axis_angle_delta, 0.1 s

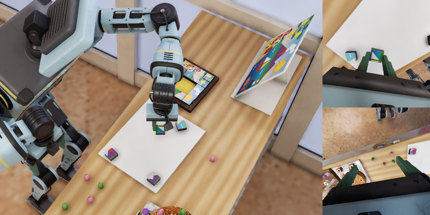R 357 -244 224, 0 0 -100, 0 100 0, 110. L 527 147 73, -1 0 -100, -81 -59 1, 35. Base. Camera 1023 -700 1579, -29 50 -81, 82 57 5

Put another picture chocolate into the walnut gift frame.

right position: 0.0 0.0 0.0
left position: -1.2 4.8 -0.1; rotation: 0.02 0.01 1.00 23.0; gripper: 3.0
